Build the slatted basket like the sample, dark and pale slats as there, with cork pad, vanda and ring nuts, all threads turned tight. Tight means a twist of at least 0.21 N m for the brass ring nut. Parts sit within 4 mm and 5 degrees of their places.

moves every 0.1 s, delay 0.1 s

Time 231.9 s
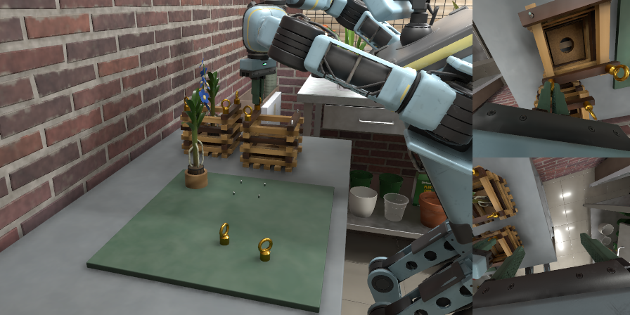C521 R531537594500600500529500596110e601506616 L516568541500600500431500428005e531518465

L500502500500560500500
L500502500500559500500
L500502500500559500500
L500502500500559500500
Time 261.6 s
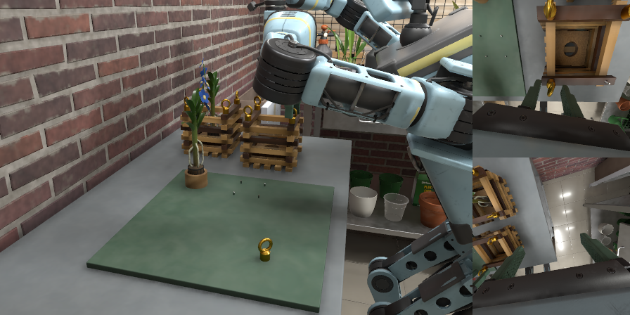C521 R531537594500600500529500596110e602506615 L537568505500600500539500592039e522525430

L500500499500440500500e504487497
L500500500500440500500
L500500500500441500500
L500500500500441500500e505486498
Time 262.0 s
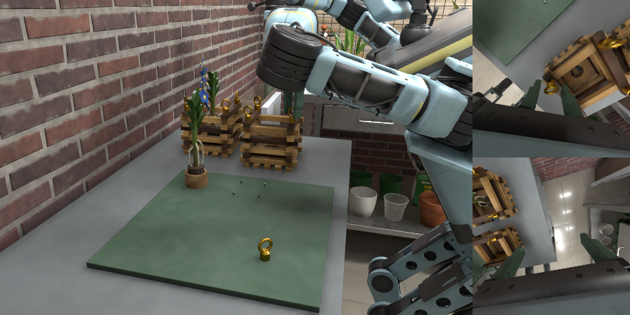C521 R531537594500600500529500596110e602506615 L537568504500600500452500588039e523520429

L500499500500440501500
L500500500501441501500
L500500501501441500500e506486498
L500500500500440500487
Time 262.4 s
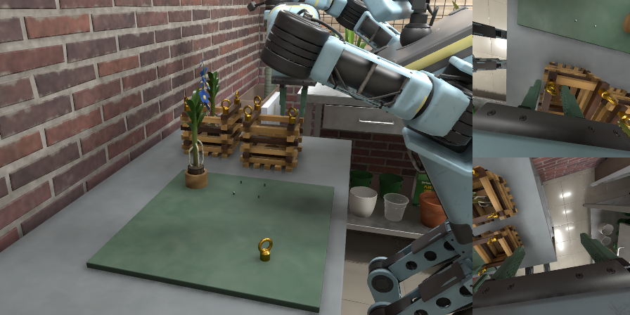C521 R531537594500600500529500596110e602506615 L537568504500600500402500518039e525514428

L500500500500441500500e508483500
L500500500500442500466
L500499500500458500500
L500500500500482500500
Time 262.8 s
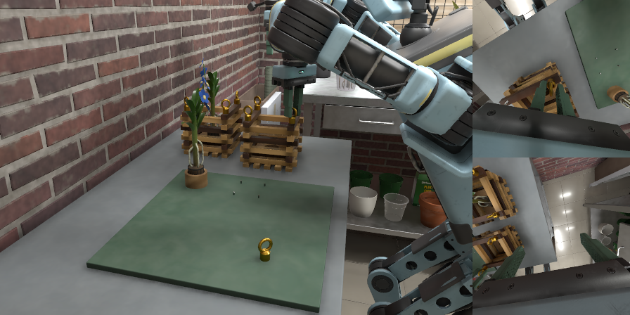C521 R531537594500600500529500596110e602506615 L537568505500600500425500434013e529507428

hold
L500500500500501500500
L500500500500519500500
L500501500500542500500e495510500
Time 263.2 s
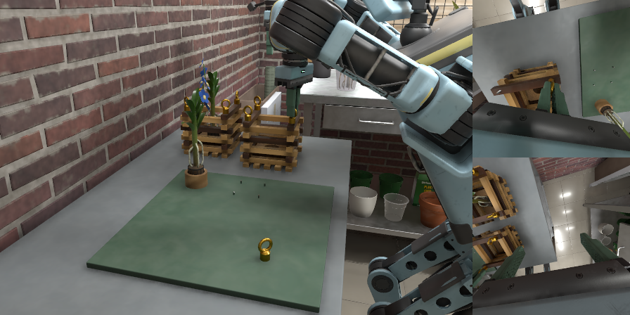C521 R531537594500600500529500596110e602506615 L537568505500600500436500423006e529506428

L500501500500556500500
L500501500500559500500
L500501500500560500500e493515501
L500501500500559500500
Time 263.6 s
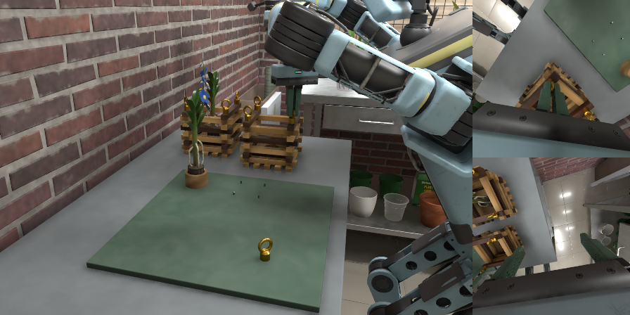C521 R531537594500600500529500596110e602506615 L537568505500600500403500477005e526512428

L500501500500559500500
L500501500500560500500e495514502
L500501500500559500500
L500501500500559500500
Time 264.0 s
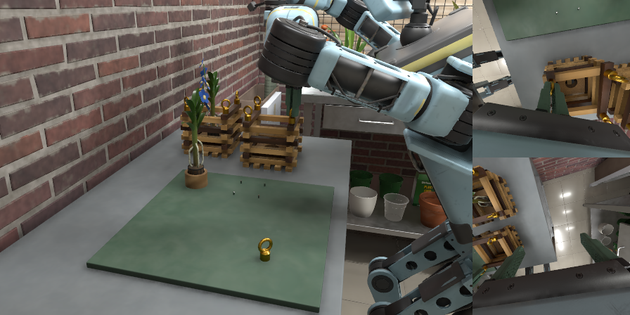C521 R531537594500600500529500596110e602506616 L537568505500600500429500570005e524518429

L500501500499560500500e496512503
L500501500499560500500
L500501500500559500500e497511503
L500501500500559500534
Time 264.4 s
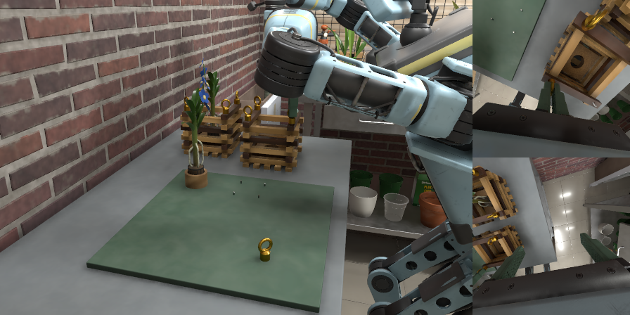C521 R531537594500600500529500596110e602506615 L537568504500600500510500600005e522524430

L500500500500542500500
L500500500500518500500
hold
hold
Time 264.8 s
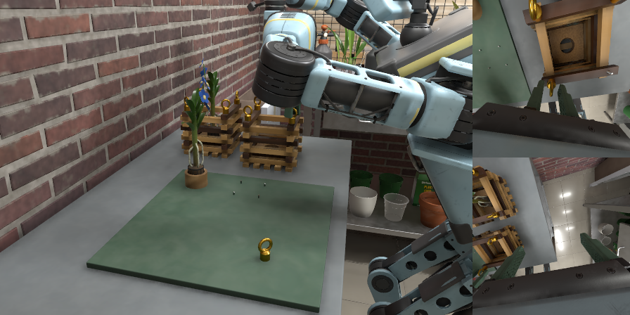C521 R531537594500600500529500596110e602506616 L537568504500600500564500577028e521527430

hold
hold
L500500500500482500500
L500500500500458500500e503489499
L500500500500445500500
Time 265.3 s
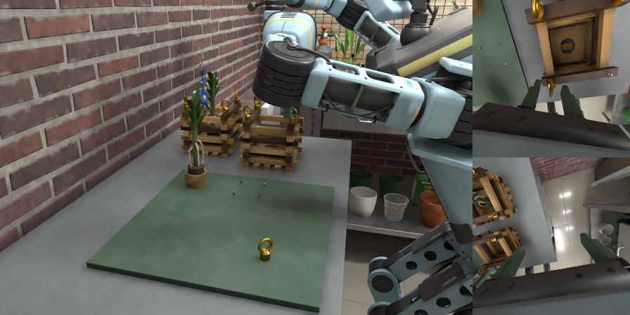C521 R531537594500600500529500596110e602506616 L537568504500600500556500583039e521527430

L500500500500441500500
L500500500500440500500e504487498
L500500500500440500500
L500500500500441500500
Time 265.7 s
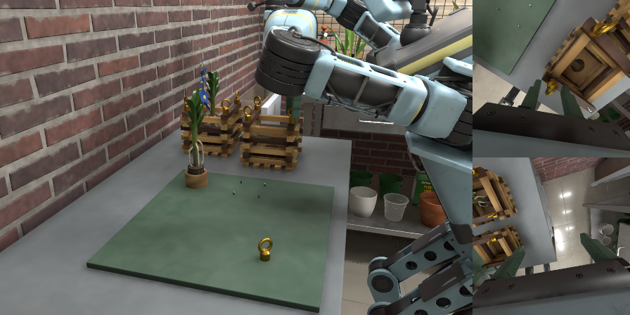C521 R531537594500600500529500596110e602506615 L537568504500600500473500596039e523521429

L500500500501441500500e505486497
L499500500501441501500
L500500500500440500500
L501500500500440500500e507484500
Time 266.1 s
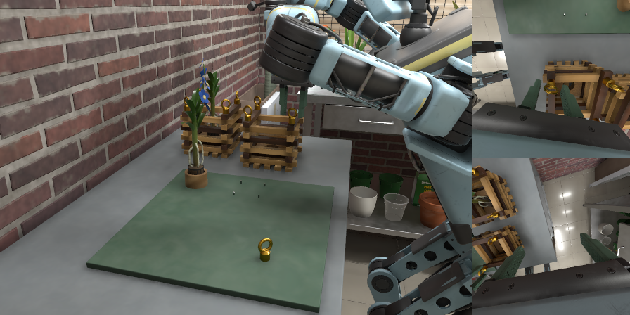C521 R531537594500600500529500596110e602506615 L537568504500600500408499539039e525516428

L500499501500441500487
L500499500500441500500
L500500500500441500467e508483499
L500500500500459500500
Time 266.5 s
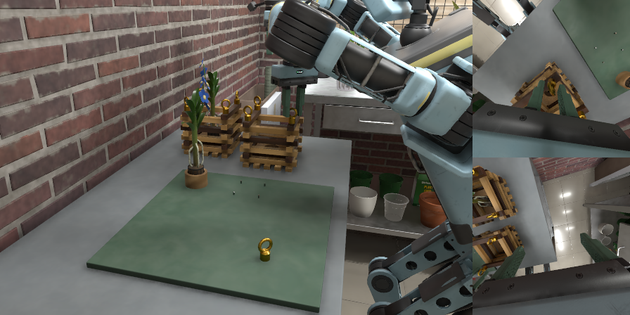C521 R531537594500600500529500596110e602506615 L537568505500600500412500452027e527509428

L500500500500483500500
hold
hold
hold
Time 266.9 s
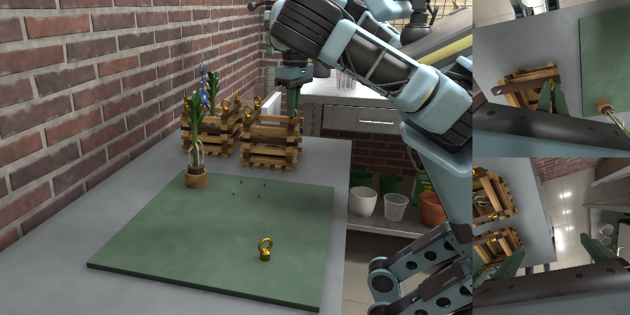C521 R531537594500600500529500596110e602506615 L537568505500600500436500423006e529506428

L500501500500525500500
L500501500500550500500
L500501500500559500500e493515500
L500502500500560500500
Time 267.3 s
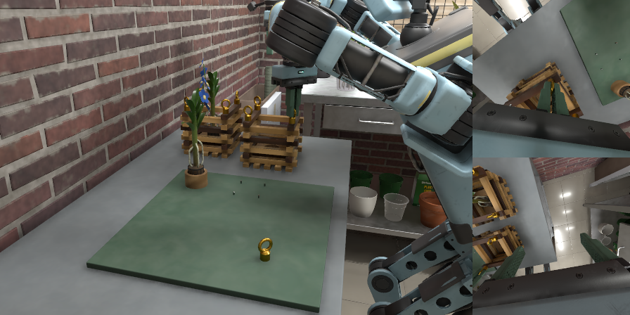C521 R531537594500600500529500596110e602506616 L537568505500600500408500461005e527509428

L500502500500560500500
L500502500500560500500e494514501
L500502500500560500500
L499502500500560500500
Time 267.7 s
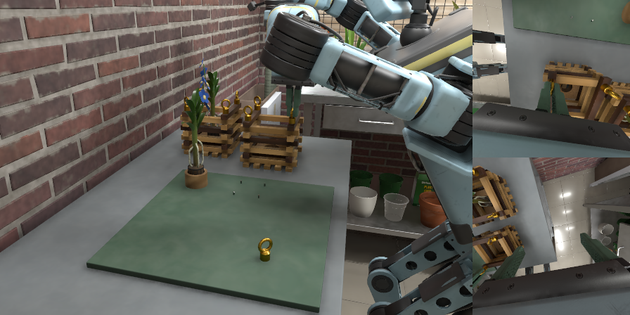C521 R531537594500600500529500596110e602506615 L537568505500600500412500547005e525515428

L499502500500560500500e495514501
L499502500500560500500
L499502500499561500500
L499502500499560500500e496513502
